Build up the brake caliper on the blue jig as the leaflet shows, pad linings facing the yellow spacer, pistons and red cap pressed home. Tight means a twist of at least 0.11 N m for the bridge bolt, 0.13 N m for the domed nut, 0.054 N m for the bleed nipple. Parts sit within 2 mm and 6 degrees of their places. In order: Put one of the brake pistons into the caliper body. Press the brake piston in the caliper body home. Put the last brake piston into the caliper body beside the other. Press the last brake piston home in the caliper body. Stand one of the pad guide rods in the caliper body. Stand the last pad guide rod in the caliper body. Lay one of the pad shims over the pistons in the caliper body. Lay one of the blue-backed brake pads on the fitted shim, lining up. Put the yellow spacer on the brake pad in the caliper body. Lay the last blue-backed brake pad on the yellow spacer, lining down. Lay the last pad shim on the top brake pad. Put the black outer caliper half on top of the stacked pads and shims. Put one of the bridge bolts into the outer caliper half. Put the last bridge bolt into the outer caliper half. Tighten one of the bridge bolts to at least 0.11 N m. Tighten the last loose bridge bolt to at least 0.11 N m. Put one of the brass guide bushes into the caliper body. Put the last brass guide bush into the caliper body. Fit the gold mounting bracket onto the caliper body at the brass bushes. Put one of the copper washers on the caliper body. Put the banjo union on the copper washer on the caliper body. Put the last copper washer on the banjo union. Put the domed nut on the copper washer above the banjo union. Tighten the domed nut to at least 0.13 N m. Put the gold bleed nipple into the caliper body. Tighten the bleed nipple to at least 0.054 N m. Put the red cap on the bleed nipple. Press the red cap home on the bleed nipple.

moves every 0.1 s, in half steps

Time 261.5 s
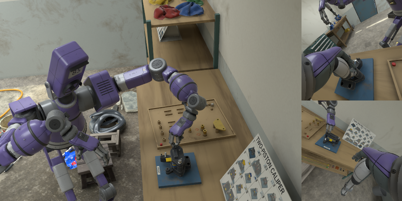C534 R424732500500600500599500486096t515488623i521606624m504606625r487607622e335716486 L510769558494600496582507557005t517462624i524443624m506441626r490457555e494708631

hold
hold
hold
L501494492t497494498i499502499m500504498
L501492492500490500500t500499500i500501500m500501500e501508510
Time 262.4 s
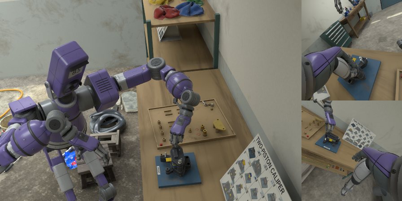C534 R424732500500600500599500486096t515488623i521606624m504606625r487607622e335716486 L510768558497600495547506588011t517465624i524440625m506439626r490457555e491714644

L496498498498406500500t499505500i500496500m500495500r500501503
L496500498500410500500t498505500r500501505
L498500498500406500500t498505501m500498500r500501506
L500500498500404500500t499502501r500501505
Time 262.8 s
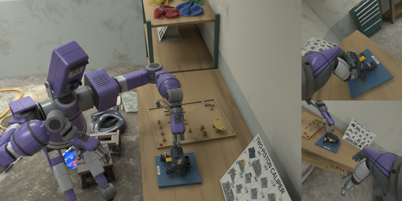C534 R424732500500600500599500486096t515488623i521606624m504606625r487607622e335716486 L509767557501600494483506598020t516470624i524436625m506435626r490458560e487728656

L500500498500402500500t499501500r500501505
L500500498500402500500r500501504
L500500498500402498500r500501503
L500498498500400498500e518382427
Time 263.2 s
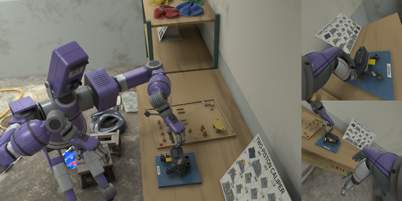C534 R424732500500600500599500486096t515488623i521606624m504606625r487607622e335716486 L509767557505600496425506565021t515471624i524436625m506435626r490459565e489719651

L500498498500396500500
L502500496498388500500
L501500494500380500500
L499504494500378500500
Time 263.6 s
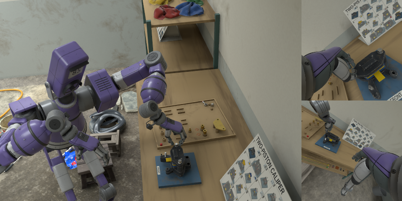C534 R424732500500600500599500486096t515488623i521606624m504606625r487607622e335716486 L509767557507600500400507493021t515471624i524436625m506435626r490460566e490696626

L500504496500380500500
L502506498500380500500
L502504496500406500500
L500502496500444500500e499514458
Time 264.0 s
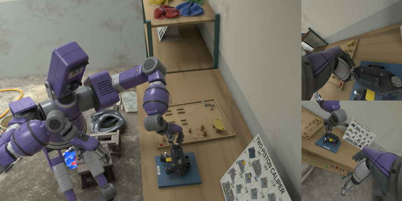C534 R424732500500600500599500486096t515488623i521606624m504606625r487607622e335716486 L509768556505600505435507424021t515471624i524436625m506435626r490460566e488693603

L500500500500474500500
hold
hold
hold
Lt500496500i500503500m500505499
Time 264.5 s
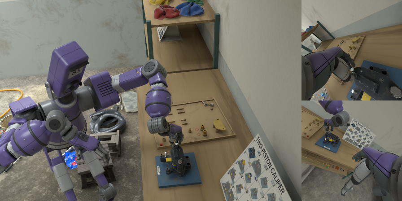C534 R424732500500600500599500486096t515488623i521606624m504606625r487607622e335716486 L509768556504600506444507417021t515471624i524436625m506435626r490460566e489695601

L502502500i500504500m500506499
Lt500496500
L500502500500498500500t500496500i499504500m500499500
L500500498500500500500i500504500m500499500
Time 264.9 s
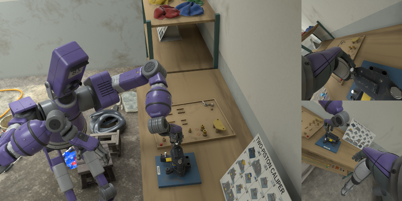C534 R424732500500600500599500486096t515488623i521606624m504606625r487607622e335716486 L509769557504600506445507417013t515467624i524440625m506438625r490460566e489695601

L500500498500508500500t500497500i500504500
L500500500500544500500i500502500
L498500502500582500500t500497499m500503499
L496500504500604500500t501492497i499502499m500505498r500500498
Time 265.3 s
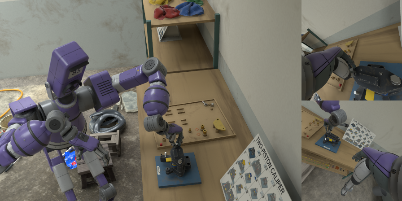C534 R424732499500600500599500486096t515488623i521606624m504606625r487607622e335716486 L509769556505600504423507437009t515464624i524443625m506437625r490460566e489694607

L496500504500610500500t501486495i498506498m499509497r500500497
L498500504500608500500i498507497
L500500504500612502500r500500497
L503500506500610502500t499488496i500504499m500506498r500500497
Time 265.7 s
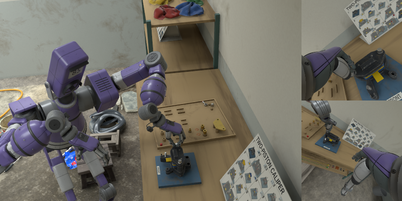C534 R424732500501600500599500486096t515488623i521606624m504606625r487607622e335716486 L509769557506600500401506509004t517462623i523446624m505440625r490460562e491699631

L503500506498610500500t498488496
L505500505498604500500r500500497
L504500504498598500500
L506502501498594500500
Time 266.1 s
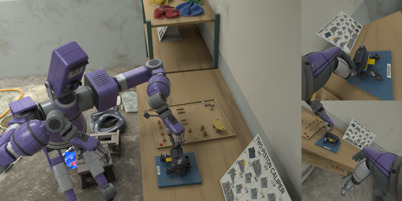C534 R424732500501600500599499486096t515488623i521606624m504606625r487607622e335716486 L508769557504600495434506575003t518462624i524446624m506440625r490460559e488723654

L508502501498594500500t496488495i499502499r500499498
L508502501500594500500
L508502501500592500500
L508500499498590502500t496487495i500501500r500499499
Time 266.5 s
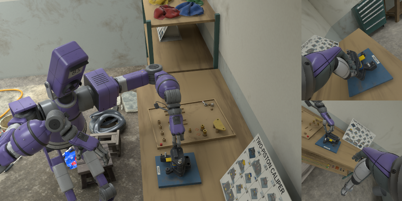C534 R424732500501600500599499486096t515488623i521606624m504606625r487607622e335716486 L509769558501600494494506600004t518462623i523447624m506441625r490459557e488727655

L510500499498590502500
L510500497498588500500
L509500495500594500500t495488495i499501499r499499499
L509500491500604500500
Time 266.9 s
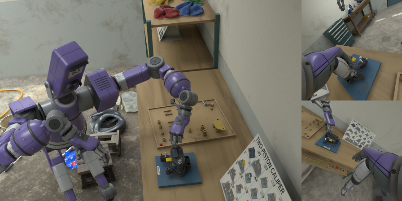C534 R424732500501600500599499486096t515488623i521606624m504606625r487607622e335716486 L509769558497600495556506583004t518461623i524446625m506440625r490458556e492711641

L507500489498586502500
L503498490496544502500t493489496i499503499m500507497
L503498490
hold
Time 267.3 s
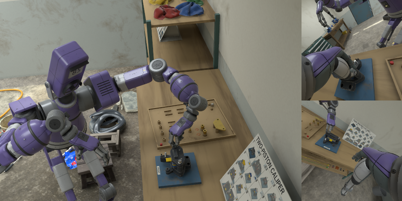C534 R424732500500600500599500486096t515488623i521606624m504606625r487607622e335716486 L510769558494600496583508555004t518462623i523446624m506440625r489457556e494708628

hold
L503496490t496494498i500501500m500503499
L503494490500490500500t500499500i500499500m500499500e501508508
L503492492502450500500t500501500e495522557
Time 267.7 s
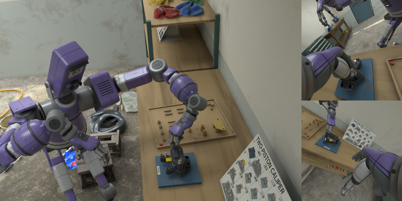C534 R424732500500600500599500486096t515488623i521606624m504606625r487607622e335716486 L510769558494600496580507559006t519463624i524445625m506440625r489457556e494709629

L502492496502408500500t499501500i500498500m500498500
L502492496498394500500t498502500i499498500m500497500
L500494496498396500500t499502499i499498499m500497500
L498496496498402500500t499503499i499498499m500497500
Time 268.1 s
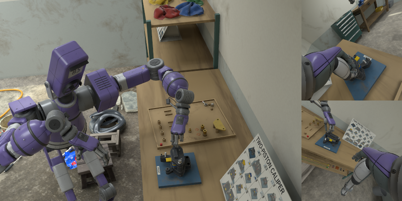C534 R424732500500600500599500486096t515488623i521606624m504606625r487607622e335716486 L510768558499600494521506597013t518467624i523441624m506437625r489457556e490717649

L496498496498404500500m500499500
L498500498498408500500
L500498498500406500500t499501500i500498500r500501502
L500498500500402500500t499502501i500497501r501502506
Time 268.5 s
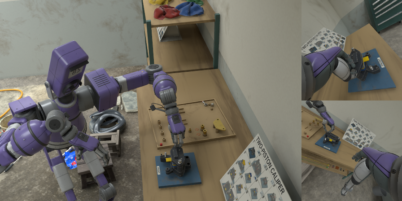C534 R424732500500600500599500486096t515488623i521606624m504606625r487607622e335716486 L509767557502600494457506590016t517468623i523439624m506436625r489458557e487729656

L500498498500400500500t498502501i500497501m500499500r501503507
L500500498500400500500t498502501i500497501r501502506
L500500498500400500500r500501505
L500500496500392500500t499501500
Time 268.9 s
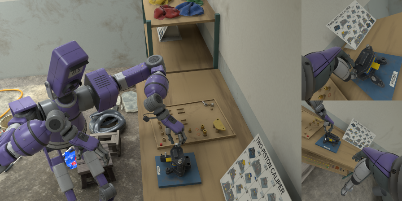C534 R424732500500600500599500486096t515488623i521606624m504606625r487607622e335716486 L509767557506600497409506540020t515471624i523436625m506435625r490460564e490711646

L501500494500384498500
L501502494500380498500
L502504496500378500500
L500504496500380502500e492486376
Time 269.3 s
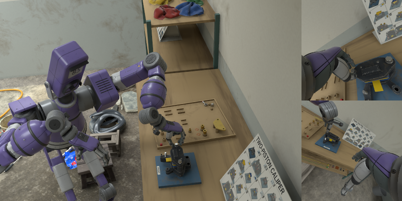C534 R424732500500600500599500486096t515488623i521606624m504606625r487607622e335716486 L509768557506600503410507458021t515471624i523436625m506435625r490460565e490694617

L500504496500386500500
L500504498500416500500
L502502498500450500500
L500502500500478500500
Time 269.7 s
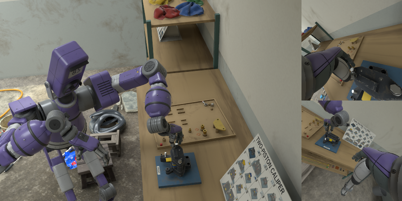C534 R424732500500600500599500486096t515488623i521606624m504606625r487607622e335716486 L509768556504600505443507418021t515471624i523436625m506435625r490460565e489694602

L500500500500492500500
hold
hold
L500502502500502502500t500497500i501502500m500502500
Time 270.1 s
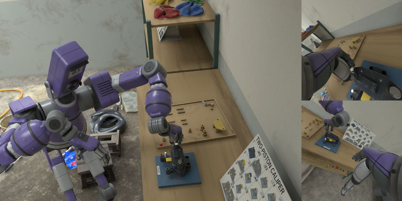C534 R424732500500600500599500486096t515488623i521606624m504606625r487607622e335716486 L509768556504600505445507417021t515471624i523436625m506435625r490460565e488695601

Lt500495500i501505500m500504500
Li500505500
L500500500500498498500t500496500i500505500m500504500
L500500500500500500500t500496500m500504500
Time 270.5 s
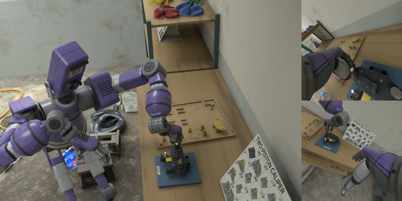C534 R424732500500600500599500486096t515488623i521606624m504606625r487607622e335716486 L509769557504600505445507417011t515466624i524440626m506439625r490460565e489695601

L500500500502510500500t500496500i500500499m500499500
L500500500500548500500t500498499i499502499m500501499
L498500502500588500500t501493497i499505498m500503498r500499498
L498500504498614500500t501489495i499507498m500507497r500500497
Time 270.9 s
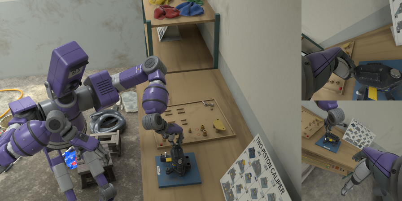C534 R424732500501600500599500486096t515488623i521606624m504606625r487607622e335716486 L509769557505600504416507447007t516463624i524443625m506439625r490460565e489693608

L498500504498620500500t501488495i499507498m500508497e512522621
L498500504500620500500m500506498r500500497
L500500504500618500500t499489496r500500497
L500500504498610500500
